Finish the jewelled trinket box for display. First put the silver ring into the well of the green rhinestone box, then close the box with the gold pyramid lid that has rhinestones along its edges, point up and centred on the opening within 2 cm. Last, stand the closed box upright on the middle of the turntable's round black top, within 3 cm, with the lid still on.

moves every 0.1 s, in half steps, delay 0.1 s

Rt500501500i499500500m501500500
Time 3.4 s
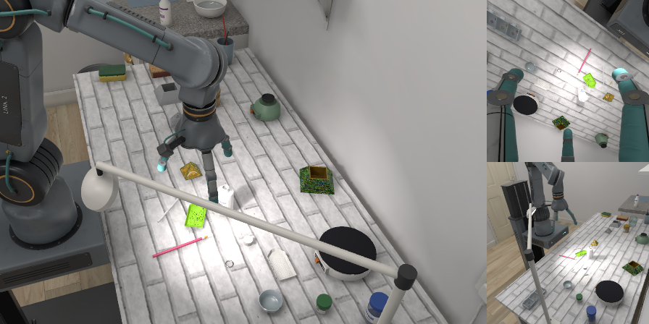C543 R484670423500600500466500594142t500418647i571541647m429541647e409585430

R510506507499504499500t500512500i490494500m510494500
R523514522499512499500
R541526538497522497500t500511499i491495499m509495499
R555534550496528496500t500507499i491495499m509495499
R561538555495532494500t500506500i490495500m510495500
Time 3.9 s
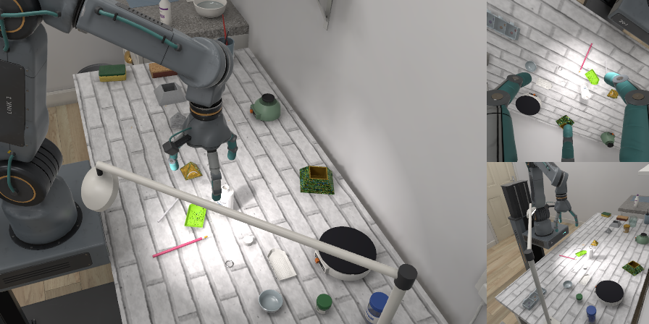C543 R489674428501600498475502597119t500432646i558534647m442534647e414586431

R564540558495532494500t500505500i490494500m510494500
R566542559495532494500t500506500i489494500m511494500
R566542559496534493500t500507500i490494500m510494500
R566542559496534493500t500508500i490494500m510494500
R566540559498534491500t500508500i490494500m510494500
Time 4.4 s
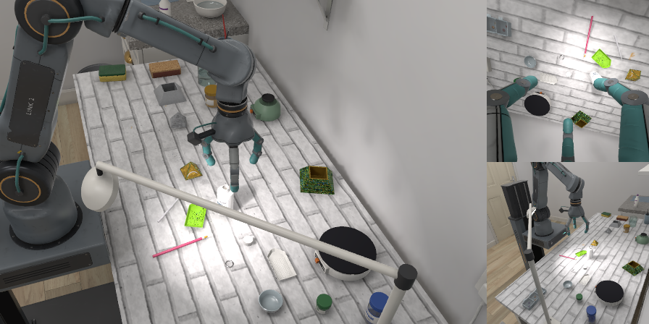C543 R502682440504600494499506600089t500442647i543525647m457525647e427590436

R566540559498532491500t500509500i490494500m510494500
R566540559498532491500t500509500i490494500m510494500
R564540558496532493500t500510500i490494500m510494500
R563540559498534491500t500512500i490494500m511494500
R564542561496534490500t500512500i489494500m511494500
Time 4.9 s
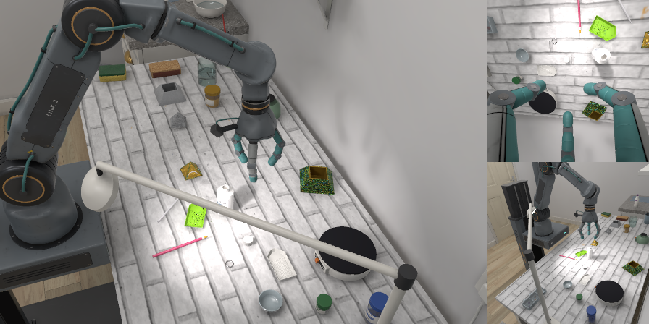C543 R516691452507599490523509597056t500457647i528516647m472516647e441598443

R563542559496534490500t500512500i490494500m510494500
R566542559496532490500t500512500i495497500m505497500
R564540558499532490500t500512500i496498500m504498500
R564540558499532490500t500503500i498499499m502499499
R564540558499532490500t500506497i488493495m511493495
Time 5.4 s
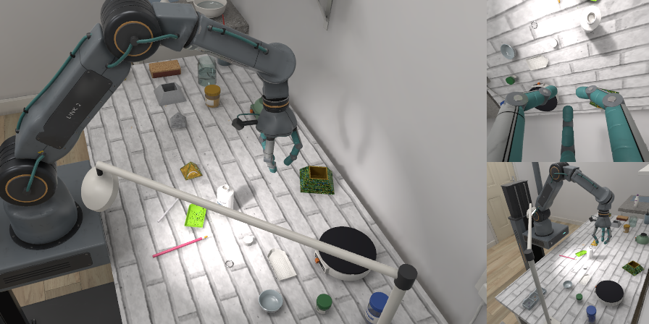C543 R528699463510598485543509590032t500474647i520511647m481511647e451606450

R564540558498532489500t500504500i499499500m501499500
R566540559499532487500t500508498i493496497m508495497
R563540559499532487500t500513495i487493492m513492492
R563540559499532487500t500501500i500500501m500501500
R564542558499532487500t500496503i508504504m492505504
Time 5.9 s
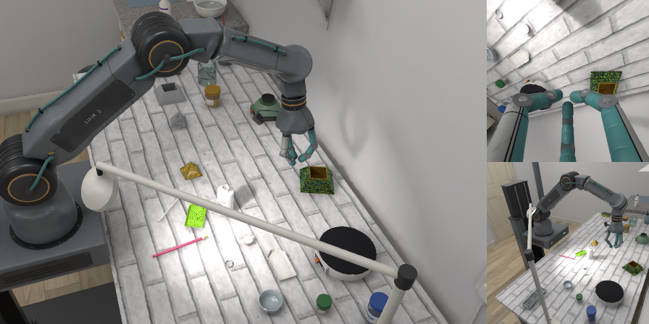C543 R542707476514597481564506577005t500485643i508505641m493504641e462620459

R564542558499532487500
R563544556499532487500t500497502
R560546553500530489500
R553550546500526489500i501501500
R542552534500520492500
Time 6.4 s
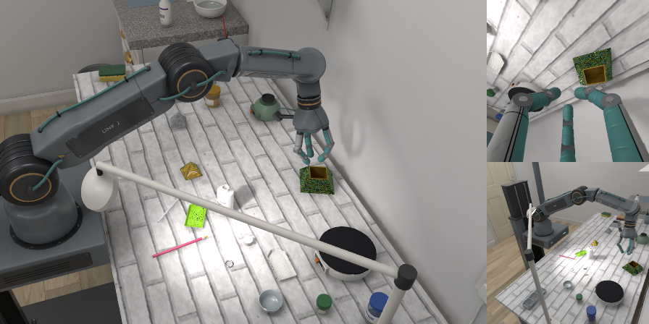C543 R556718489517596477581500559026t500479647i518510647m482510647e474647471

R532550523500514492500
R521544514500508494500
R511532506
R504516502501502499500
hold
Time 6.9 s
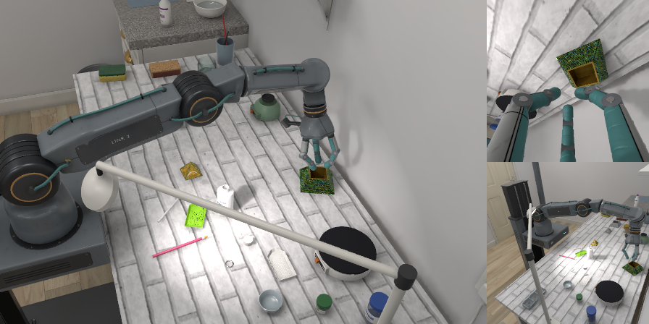C543 R560727492518595476584497553026t500479647i518510646m482510647e478662474

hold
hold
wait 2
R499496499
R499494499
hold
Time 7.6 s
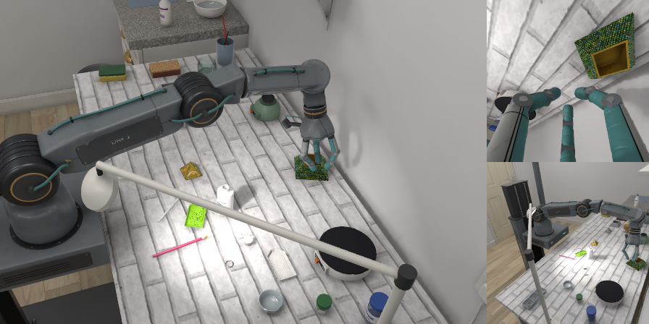C543 R560727492518595476585497553026t500479647i518510646m482510647e478662473

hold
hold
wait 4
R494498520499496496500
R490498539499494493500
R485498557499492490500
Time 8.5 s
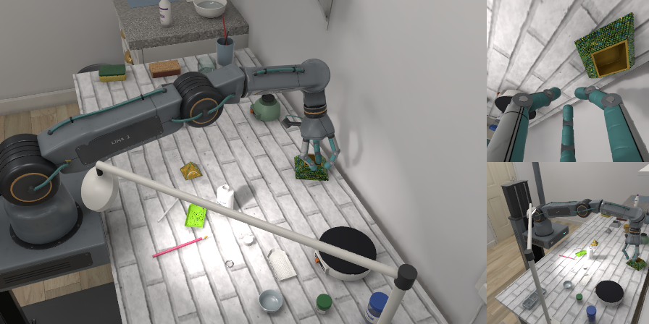C543 R560727494520595476584496554026t500479647i518510646m482510647e477661475

R485500557499492487500
R487498553500492489500
R487498542500492492500
R492498527500494494500
R495498513
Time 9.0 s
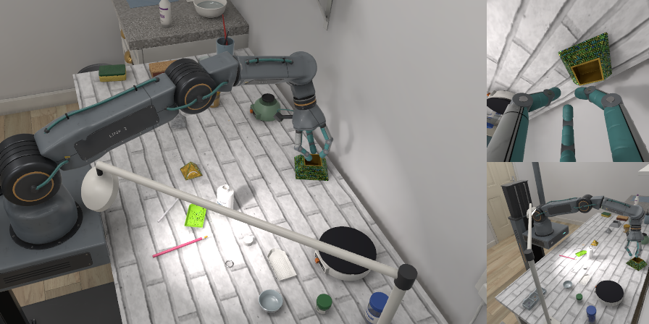C543 R558727505528593477580491559026t500479647i518511646m482510647e473656480

hold
hold
hold
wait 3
R503514494
R506532492
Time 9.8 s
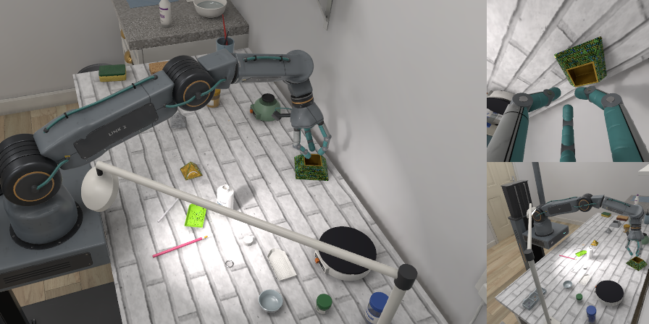C543 R558727506529593477580490559026t500479647i518511646m482510647e473656480

R509550489500502500500
R510556491
R509556492
R507550493
R503540494
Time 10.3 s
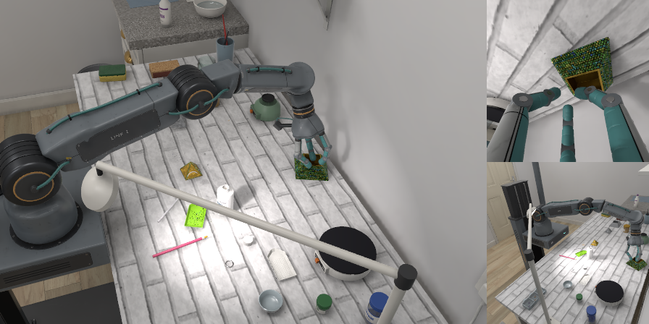C543 R559736504528593477580490559026t500479647i518511646m482510647e474663480

R502530496
R500518497
hold
hold
hold
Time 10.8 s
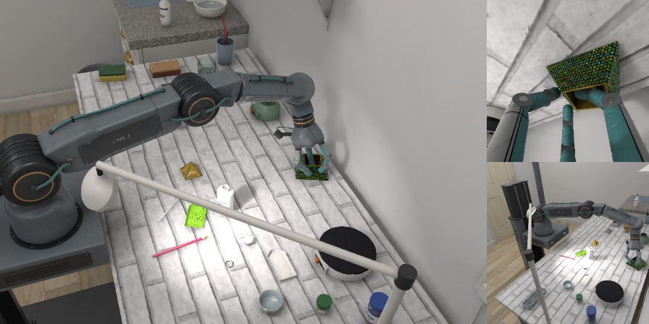C543 R560743504528593477580490559026t500479647i518511646m482510647e475667480

Rt500506500i496498500m504497500
hold
Rt500506500i496498500m505497500
Rt500506500i496497500m505497500
Rt500506500i496497500m505497500
Rt500506500i500500499m505497500
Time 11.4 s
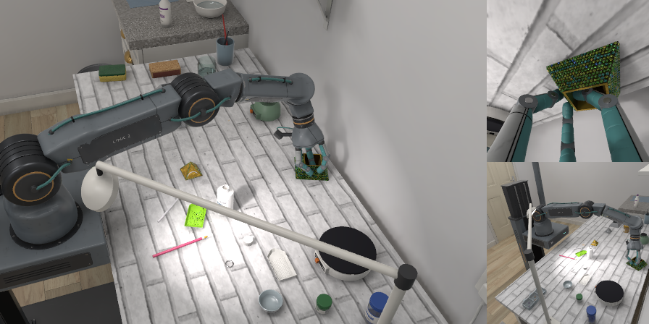C543 R560743504528593477580490559015t500485647i515509647m487507647e475667480

Rt500507499i500500499m506497499
Rt500508499m506497499
Rm506497500
Rt500504497i495496497m504498497
Rt500508494i488491494m510495493
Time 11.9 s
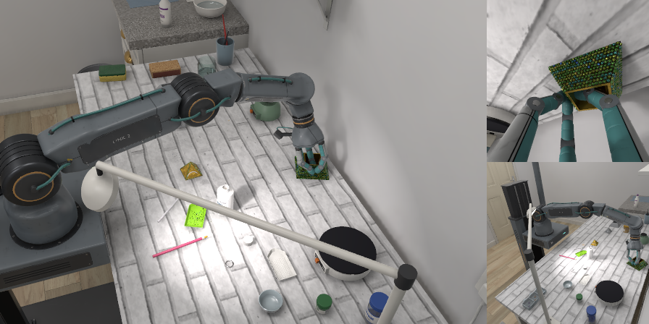C543 R560743504528593477580490559008t500492648i516511647m493504647e475667480

Rt500513491i483488490m515492488
Ri482488490m516492489
hold
hold
R497482497
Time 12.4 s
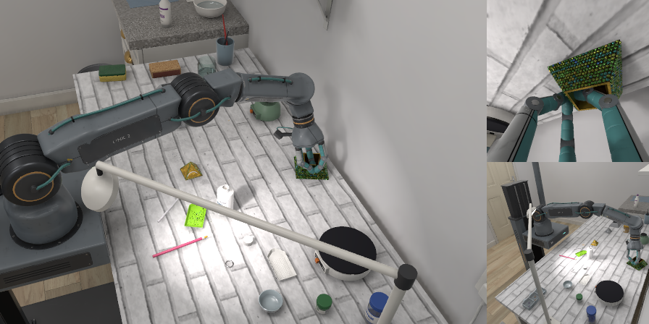C543 R560743504528593477580490559005t500493646i515510647m494503646e475667480

R493464498
R480438502501502499500
R462424506501504499500
R427430510500506500500
R396448514501508501500
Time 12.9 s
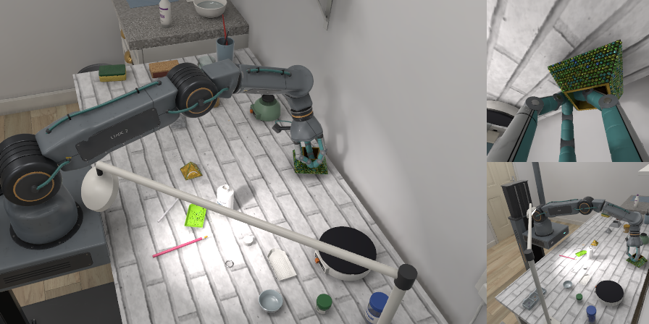C543 R558735504529593477581490558005t500493646i515509647m494502646e473658480

R372466517501510501500
R363478517501512501500
R361484517501512501500
R361486517501512501500
R361486517500512503500
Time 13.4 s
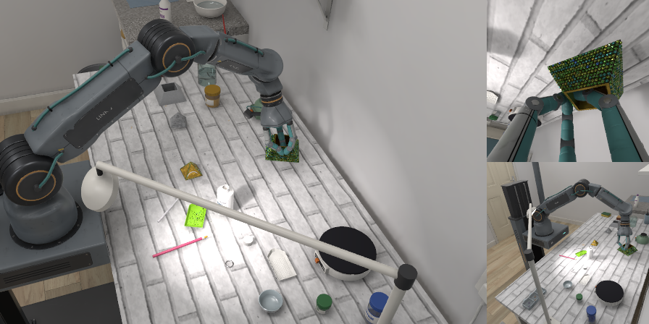C543 R534728507527593475584489552005t500493646i515509647m494502646e460633482

R359486518500512503500
R359486518500512503500
R361486517501512501500
R362488518501512501500
R363488517501514501500
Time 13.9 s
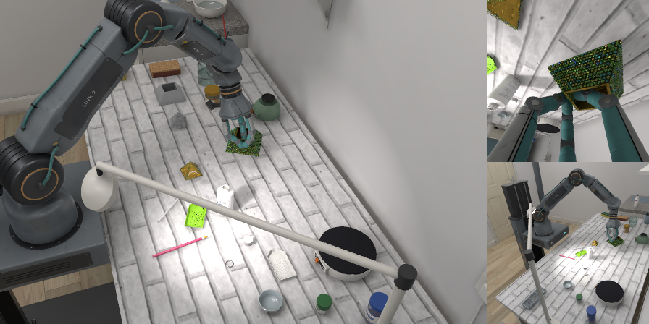C543 R502726511524593474589489544005t500493646i515509647m494502646e442616485

R363490517500512503500
R361492514499512501500
R361498511499512501500
R359504510500512500500
R361508509501512501500
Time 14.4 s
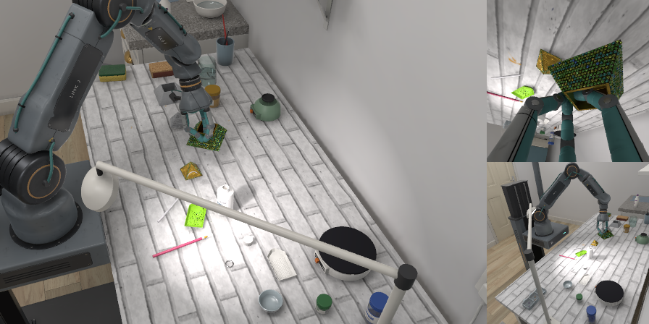C543 R476724514522593471592489537005t500493646i515509647m494502646e430610487

R362510507501512501500
R362510507500512503500
R362510507500512503500
R361512506500512503500
R363510504500512500500
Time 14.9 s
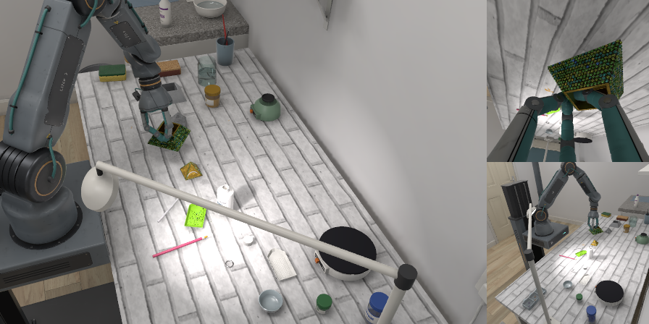C543 R444727516519593469595490529005t500493646i515509647m494502646e413606491

R363512504500512500500
R364510506500512500500
R368512507500512503500
R372512506500512503500
R385514505500510503500
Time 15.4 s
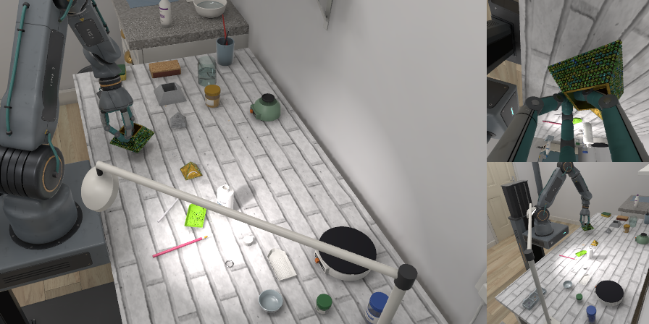C543 R418729517518593468597489522005t500493646i515509647m494502646e400605494

R398516504500508500500
R418524505500506500500
R435532503501506501500
R456536502
R473534500
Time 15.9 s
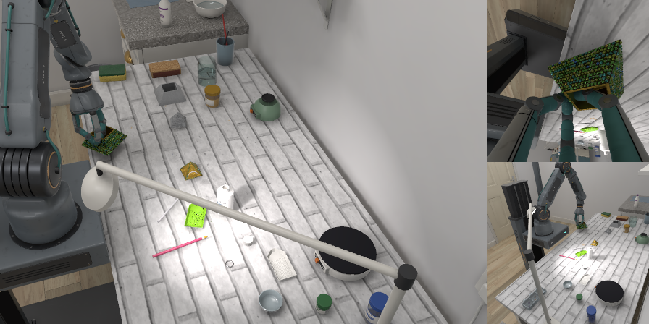C543 R397735518516593467598489516005t500493646i515509647m494502646e388609499

R486524499
hold
R499502499
hold
hold
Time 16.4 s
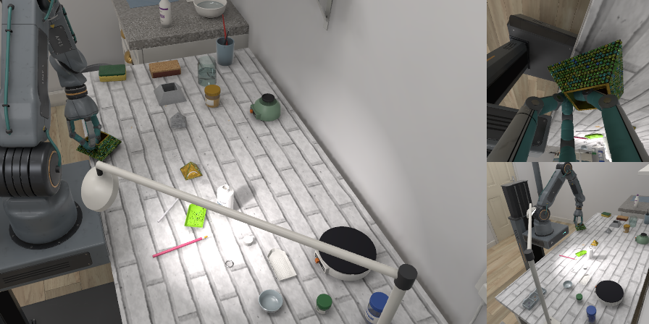C543 R394739518515593467598490515005t500493646i515509647m494502646e387611501

hold
hold
R503500500
hold
hold
R501498499
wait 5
R499506496497496500500
R497514494493494501500
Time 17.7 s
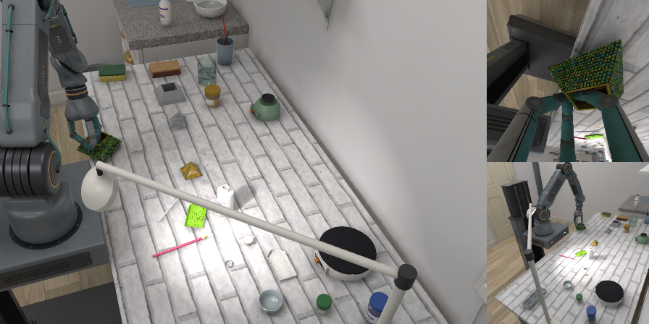C543 R394739518515593467598490515005t500493646i515509647m494502646e387611501

R496522493493492501500
R497520494496494501500
R499514496
R500506497500498500500
hold
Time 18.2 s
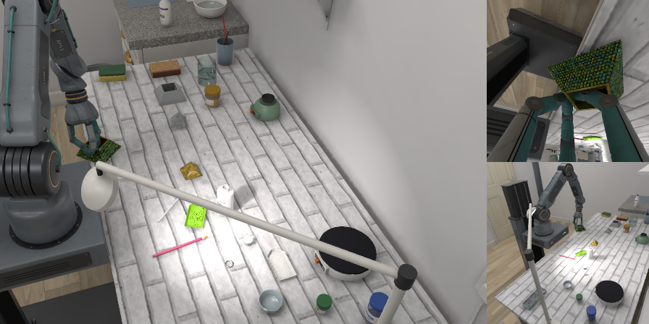C543 R394743517516592464598491519005t500493646i515509647m494502646e386614504

hold
Ri483490490m514493490
Rt500506496i488492493m508496494
Rt500494500i496497498m497503499
Rt500487501i503501500m489507501
Rt500486501m489508502
Rt500488501i504502500m490507502
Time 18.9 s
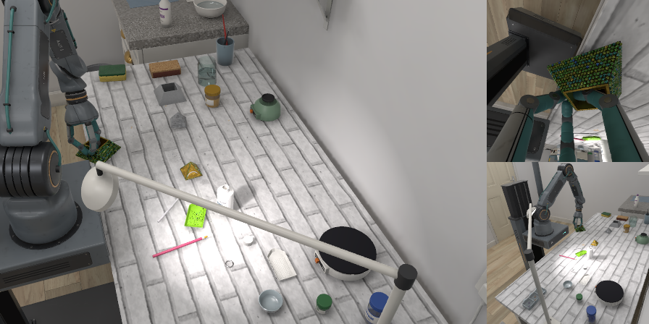C543 R393743517516592464598491520015t500485646i516509646m488506645e386615504

Rt500495500i502501500m495503501
Rt500499500
R499496499t500501500
R500484500
R499466501t500501500
R500446503
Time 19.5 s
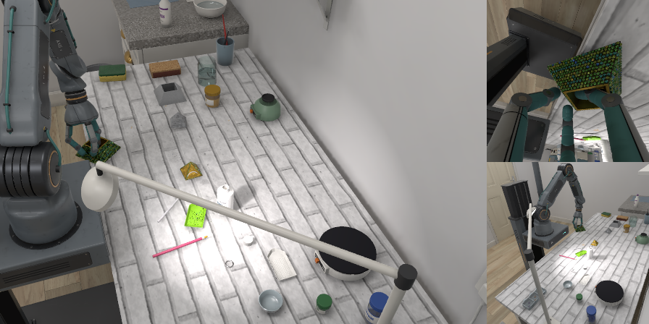C543 R393742517516592464598491520027t500478647i518511646m482510647e386613503

R498434504
R498432504
R498442504
R500462503499500501500
R500480500
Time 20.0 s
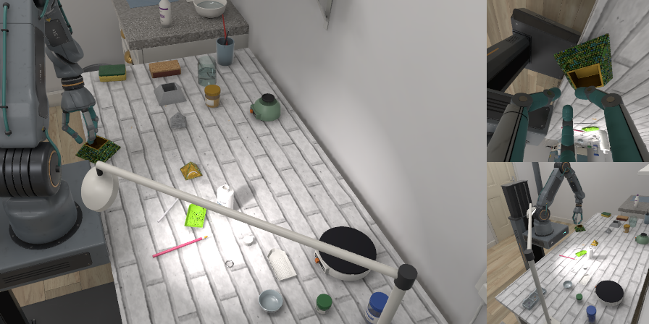C543 R393730518516592465598491520027t500479647i518511646m481510647e386606496

hold
hold
R501498499
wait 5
Rt500497501i503501501m498502501
Rt500483505i515509505m485509505
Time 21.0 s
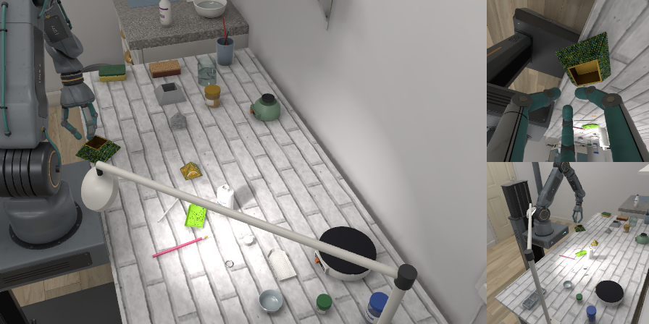C543 R393728518515592464598491520027t500478647i519511647m481511647e386606495

Rt500465505i534520505m466520505
Rt500448500i544526500m457525500
Rt500458496i539522495m461522495
Rt500475495m476514494
Rt500488496
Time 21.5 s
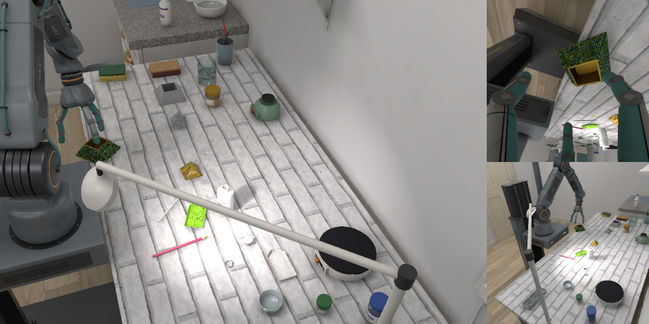C543 R393728518515592464598491520133t500425649i564537649m436537649e386606495

hold
hold
Rt500499500
Rt500501500
R510500491t500514500i489494500m510494500
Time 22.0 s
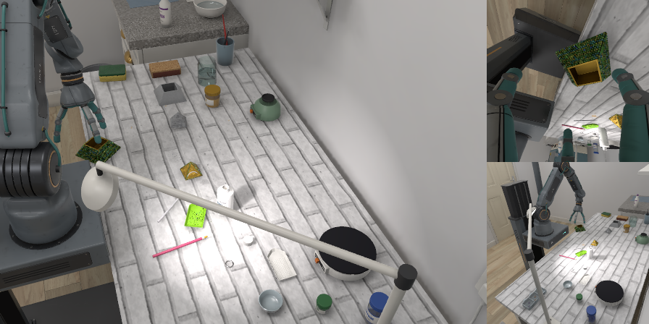C543 R393728518515592464598491520142t500417646i571541646m429541647e386606495

R529500479503498500500t500513500
R554502461504498502500t500511500i490494500m509495500
R576504446507498505500t500507500i490495500m509495500
R592506432508496506500t500506500i490494500m509495500
R604506424510496505500t500505500i490494500m509495500
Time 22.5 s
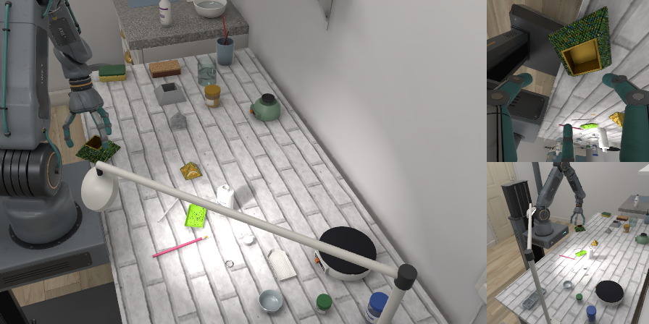C543 R402729512514593466598492520116t500433647i556532647m443533647e391604493

R609506418510496505500t500506500i490494500m509495500
R612506418510496505500t500507500i490494500m509495500
R612506418510496505500t500508500i490494500m509495500
R611506417510496505500t500508500i490494496m509494500
R612508415510496505500t500509500i490494492m510494496
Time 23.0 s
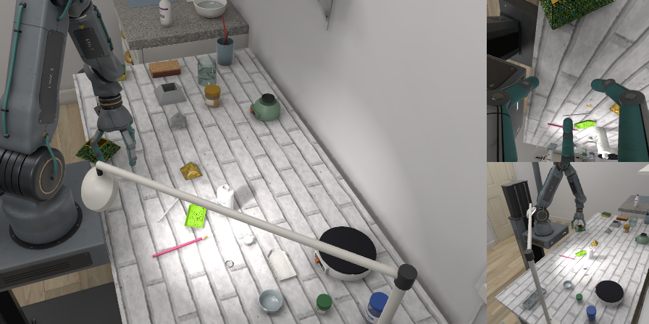C543 R427731495510596474597496523084t500445647i539523646m457525647e409598482

R612508415510496505500t500509500i489494488m510494492
R612506415508494503500t500508500i490494489m510494488
R610506412510494502500t500511493i490495493m510494489
R607506407510494502500t500512490i497498497m510495493
R603504402510492505500t500512488i496498499m503498497
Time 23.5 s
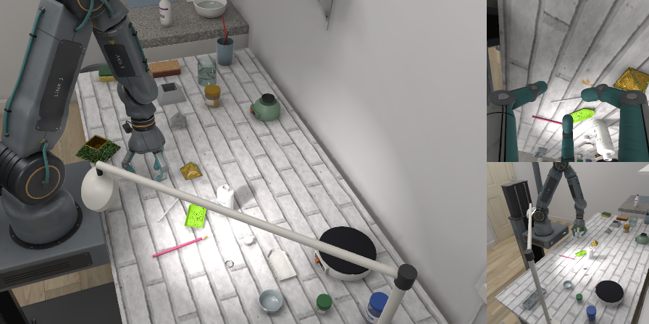C543 R450733478508598482597497526049t500461641i524514633m474515634e426598469

R598504396510492505500t500512492m504498499
R595502393508490503500t500509495
R594502392508490503500t500505499i499500500m501499499
R592502393508490503500t500496503i496498498m504498498
R591504392508490503500t500494502i499500500m501499500
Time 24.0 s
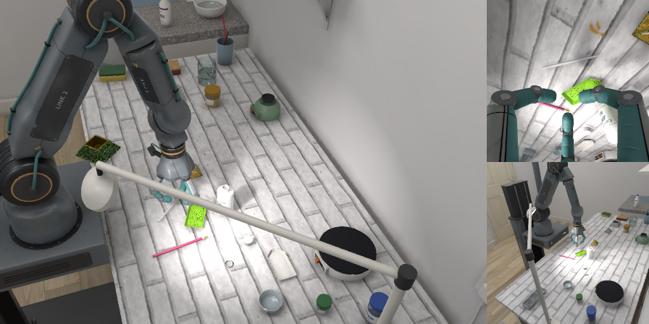C543 R469734457505599489595499532037t500472634i522513632m477513632e439599452

R592504391508490503500t500500499
R589502393508490503500t500499498i500500501m500500501
R586502396508492503500t500503497i496497498m505497498
R579504406508492503500t500505499i501500500m500501500
R570506414506492503500
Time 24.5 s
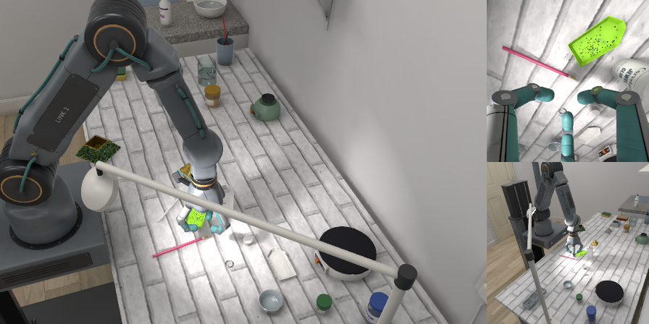C543 R488735436502600496593500538033t500471632i519511631m480511631e449603436

R560512426506492503500m497502501
R552518438504494502500t500501500
R540526452504496502500
R528528466
R518524478
